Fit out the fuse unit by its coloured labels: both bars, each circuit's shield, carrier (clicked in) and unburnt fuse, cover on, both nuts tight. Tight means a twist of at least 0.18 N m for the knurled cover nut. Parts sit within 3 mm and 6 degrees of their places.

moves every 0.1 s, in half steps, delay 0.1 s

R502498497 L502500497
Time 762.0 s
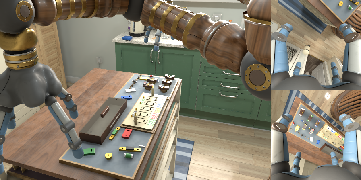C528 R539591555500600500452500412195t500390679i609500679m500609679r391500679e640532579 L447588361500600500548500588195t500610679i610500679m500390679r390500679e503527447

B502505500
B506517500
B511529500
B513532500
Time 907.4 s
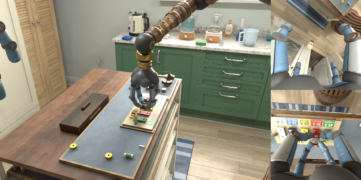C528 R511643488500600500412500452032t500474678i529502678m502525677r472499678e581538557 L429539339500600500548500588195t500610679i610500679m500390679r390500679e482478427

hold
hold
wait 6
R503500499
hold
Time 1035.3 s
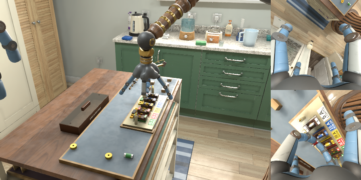C528 R513647512500600500478500402008t500487663i622500674m500514662r371500671e587525564 L429539339500600500548500588195t500610679i610500679m500390679r390500679e482478427

R493498415499514502500
R495500435498510499500e463524477
R496502454498506499500e467512481
R497504469500504500500e478514485
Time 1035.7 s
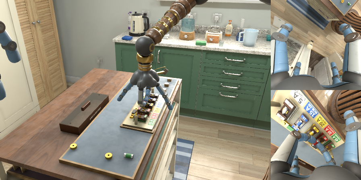C528 R511647493500600500468500405008t500487663i622500674m500514662r371500671e579532558 L429539339500600500548500588195t500610679i610500679m500390679r390500679e482477427

R499506481e489512491
R501506489499502502500
R503506495
hold
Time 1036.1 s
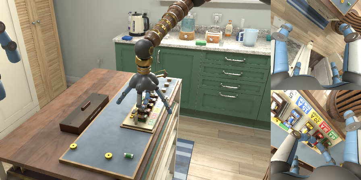C528 R510649488500600500465500406008t500487663i622500674m500514662r371500671e576535556 L429539339500600500548500588195t500610679i610500679m500390679r390500679e482478427

hold
hold
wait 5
R503500502
hold
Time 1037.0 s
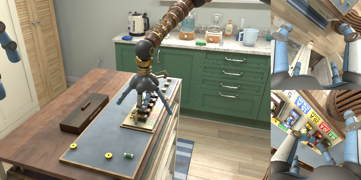C528 R510649488500600499465499406008t500487663i622500674m500514662r371500671e576535556 L429539339500600500548500588195t500610679i610500679m500390679r390500679e482478427

R503500499
hold
hold
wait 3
R503504499501502498500
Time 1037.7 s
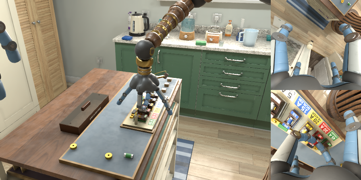C528 R510650488500600499465499406008t500487663i622500674m500514662r371500671e576535557 L429539339500600500548500588195t500610679i610500679m500390679r390500679e482478427

R503510499
R503510499
R502506501
hold
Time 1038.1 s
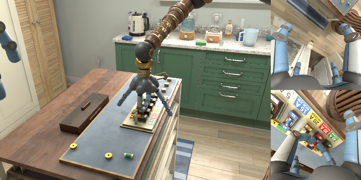C528 R511651488501600500465500406008t500487662i622500674m500514662r371500671e576536556 L429539339500600500548500588195t500610679i610500679m500390679r390500679e482478427

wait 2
Rm500497498
Rt500501500m500499500
Rt500499500m500501500
Rt500498500m500501500
Rt500497500m500502500
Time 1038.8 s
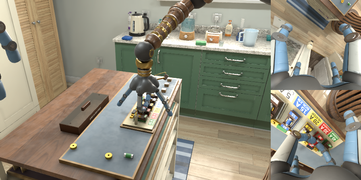C528 R511651489501600500465500406009t500487662i622500674m500515662r371500671e576536556 L429539339500600500548500588195t500610679i610500679m500390679r390500679e482478427

Rt500497500m500503500
Rt500496501m500504501
R501500498m500505501
Rt500499500m500505502
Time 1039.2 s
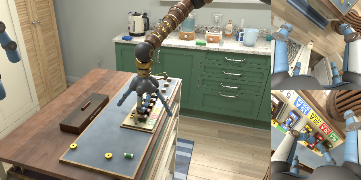C528 R511652489501600500465500406013t500483662i622500674m500516661r371500671e576536556 L429539339500600500548500588195t500610679i610500679m500390679r390500679e482478427

hold
Rt500499500i504500498m500502502r497500498
Ri514500491m500499500r490500493
Ri516500489
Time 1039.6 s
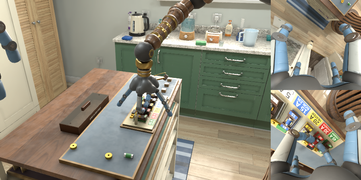C528 R511652489501600500465500406019t500482662i622500674m500521663r370500671e576536556 L429539339500600500548500588195t500610679i610500679m500390679r390500679e482478427

R503496499i515500489r488500490
R503484499i512500491m500499500r493500494
R503470499i508500494r493500494
R501452498i506500496
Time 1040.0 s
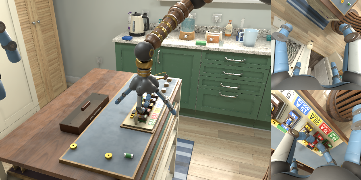C528 R511651489501600500465500406019t500481663i640500662m500519662r359500661e576535556 L429539339500600500548500588195t500610679i610500679m500390679r390500679e482478427

R501438498
R501444498
R501460498e496472507
R502480497500500500500i501500498
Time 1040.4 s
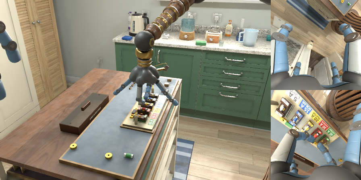C528 R511638489500600500465500406018t500481663i645500659m500519663r354500658e577528559 L429539339500600500548500588195t500610679i610500679m500390679r390500679e482478427

R501492498
Ri503500497
hold
Rt500499501i503500498m500501501
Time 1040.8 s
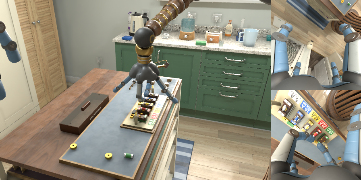C528 R511637489500600500464500407018t500481663i642500661m500519663r354500658e577527559 L429539339500600500548500588195t500610679i610500679m500390679r390500679e482478427

Rt500489508i497500502m500511508r505500504
Rt500464518i486500510m500537518r516500512
Rt500437519i474500516m500563519r528500518
Rt500425508i471500515m500577508r530500516
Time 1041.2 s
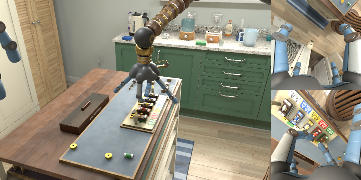C528 R511637489500600500465500406042t500469672i639500663m500530671r360500662e577527559 L429539339500600500548500588195t500610679i610500679m500390679r390500679e482478427

Rt500445499m500557499
Rt500470495m500533495
hold
Rr502500501
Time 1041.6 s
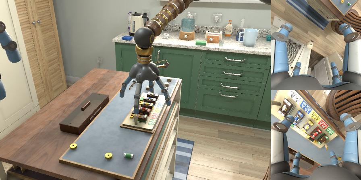C528 R511637489500600500465500406195t500392680i611500678m500607680r389500678e577527559 L429539339500600500548500588195t500610679i610500679m500390679r390500679e482478427

R502498497t500506500i496500501m500498500r504500501
R499492486500504500500t500517500i490500501m500492500r510500501
R494488469500510500500t500513499i487500500m500489499r512500500
R488492440500516500500t500508499i488500500m500490499r511500500
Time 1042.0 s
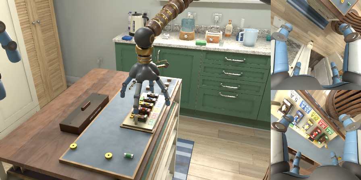C528 R510636487500600500463500407188t500398680i606500679m500605680r394500679e576527559 L429539339500600500548500588195t500610679i610500679m500390679r390500679e482478427

R482496414500522500500t500503499i489500499m500490499r510500499
R478498393502526501500t500503500i488500500m500488500r511500500e429540446
R476498385502528501500t500504500i488500500m500488500r511500500e422540435
R476500381500528500500t500506500i487500500m500488500r512500500e426546428
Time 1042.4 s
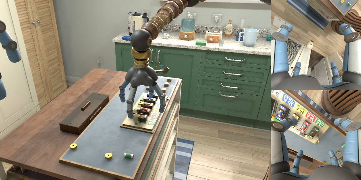C528 R506635471500600500449500414164t500408679i591500679m500592679r408500679e565534551 L429539339500600500548500588195t500610679i610500679m500390679r390500679e482478427

R476500381499530502500t500507500i488500500m500488500r512500500e431544424
R476500383499530502500t500508500i488500500m500488500r511500500e433542419
R477504386499528502500t500508500i488500500m500488500r512500500e438540414
R479518391499528502500t500509500i488500500m500488500r512500500e446542412
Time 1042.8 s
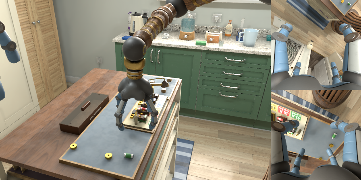C528 R500635445500600500431501428142t500416679i576500679m500577679r422500679e549543534 L429539338500600500548500588195t500610679i610500679m500390679r390500679e482477427

R482530402499526502500t500509500i488500500m500488500r512500500
R486542428499522502500t500509500i488500500m500488500r512500500
R493548455499518502500t500510500i488500500m500488500r512500500
R498542478499512502500t500512500i488500500m500488500r512500500
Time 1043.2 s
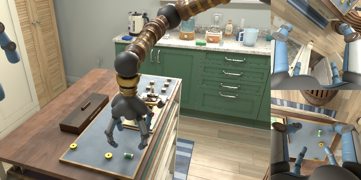C528 R496642424501600501418501443117t500427679i562500679m500563679r436500679e539553516 L429539338500600500548500588195t500610679i610500679m500390679r390500679e482477427

R500534491499508502500t500512500i488500500m500488500r512500500
R501524498499506502500t500512500i488500500m500488500r512500500
R502516501499504502500t500512500i488500500m500488500r512500500e503504499
R502508501t500512500i488500500m500488500r513500500
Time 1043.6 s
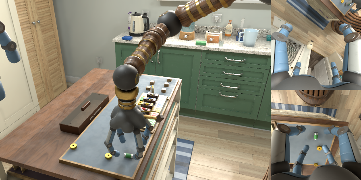C528 R495650421501600500414501449089t500441679i548500679m500549679r450500679e540558511 L429539338500600500548500588195t500610679i610500679m500390679r390500679e482477428

Rt500512500i488500500m500488500r513500500
R504500500t500511500i495500500m500495500r506500500
Rt500511500i495500500m500495500r506500500
Rt500512500m500496500
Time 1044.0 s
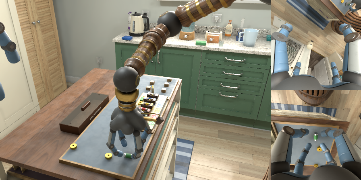C528 R495651421500600500414500450061t500456679i535500679m500536679r464500679e540558511 L429539338500600500548500588195t500610679i610500679m500390679r390500679e482477427

Rt500506497i487500495m500487495r514500495
Rt500501500i499500500m500498500r502500500
Rt500501500i497500499m500497499r503500499
Rt500513496i485500493m500485493r515500493
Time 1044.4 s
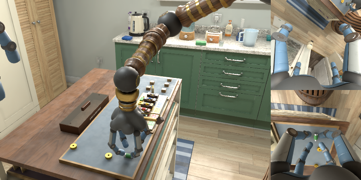C528 R495651421500600500414500450045t500465678i529500677m500529677r472500678e540558511 L429539338500600500548500588195t500610679i610500679m500390679r390500679e482477427

Rt500500501i503500501m500503501r497500501
Rt500501500i500499500m500499500r500501500
Rt500495503i511500505m500511505r489500505
R503500502r494500502
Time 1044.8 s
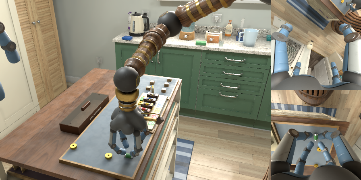C528 R495651421500600500414500450039t500468678i527500677m500527677r473500677e540558511 L429539338500600500548500588195t500610679i610500679m500390679r390500679e482477427

Ri505500502
R503498502
Rr499500500
hold
hold
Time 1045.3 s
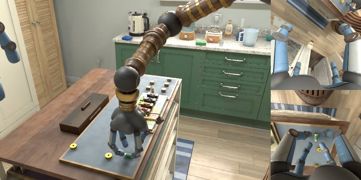C528 R495651421500600500414500450045t500467679i532500679m500532679r468500679e540558512 L429539338500600500548500588195t500610679i610500679m500390679r390500679e482477427

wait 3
R500504500500502500500
R497512501
R497520501
R502524501
R504522500
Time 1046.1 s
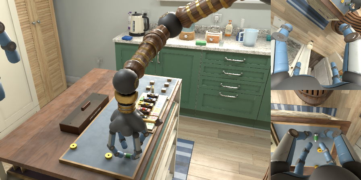C528 R494654421501600500413501451045t500467679i532500679m500532679r468500679e540559511 L429539338500600500548500588195t500610679i610500679m500390679r390500679e482477427

R503516499
R503508499
hold
hold
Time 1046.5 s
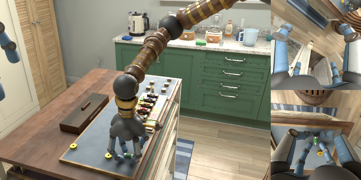C528 R494658421500600500413501450045t500467679i532500679m500532679r468500679e541561510 L429539338500600500548500588195t500610679i610500679m500390679r390500679e482477427

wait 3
Rt500505500i495500500m500495500r505500500
hold
Rt500505500i494500500m500495500r505500500
Rt500505500i494500500m500494500r505500500
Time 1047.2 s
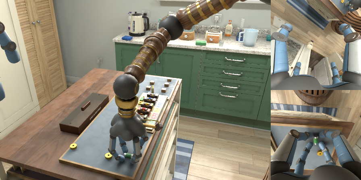C528 R494658421500600500413500450037t500472679i529500679m500528679r471500679e541561510 L429539338500600500548500588195t500610679i610500679m500390679r390500679e482477427

Rt500505500i494500500m500495500r505500500
Rt500505500i494500500m500494500r505500500
Rt500505500i494500500m500494500r505500500
Rt500500499i499500500m500497500r501500500
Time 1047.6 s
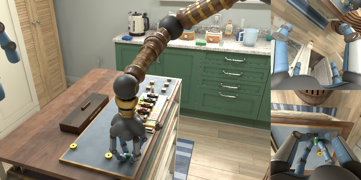C528 R494658421500600500413500450027t500477679i523500680m500523680r476500679e541561510 L429539338500600500548500588195t500610679i610500679m500390679r390500679e482477427

Rt500503498i494500497m500495497r505500497
hold
hold
Rm499497498
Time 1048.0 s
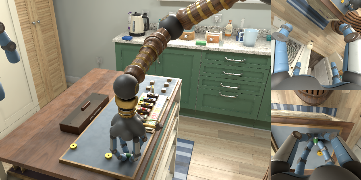C528 R494658421500600500413501450025t500477679i522501679m501521679r477499678e541561510 L429539338500600500548500588195t500610679i610500679m500390679r390500679e482477427

Ri496499498
Ri496498498r503501499
hold
R502492501
R502482501
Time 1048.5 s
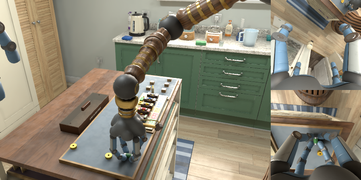C528 R494657421500600500413501450025t500477679i522501679m501522678r477499679e541561510 L429539338500600500548500588195t500610679i610500679m500390679r390500679e482477427

R503464506500502500500
R505440512500504500500e495472525
R509424533e501462542
R516420562500504500500e518460565
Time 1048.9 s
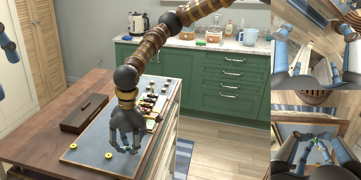C528 R494648423500600500412500452025t500477679i522501679m501522678r477499679e541558512 L429539338500600500548500588195t500610679i610500679m500390679r390500679e482477427

R523432589500504500500i496497498m498497499e539464582
R526452609500504500500e555468589
R527472619501504498500e567472589
R529488622501506498500e574476584
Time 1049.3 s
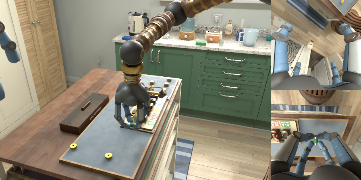C528 R499635442499600500411499454025t500477679i521500679m500522679r477499679e549550529 L429539338500600500548500588195t500610679i610500679m500390679r390500679e482477427

R529496620501506498500e577476578
R529500615501504498500e578478569
R523508598501504498500e567484552
R518522574e550494533
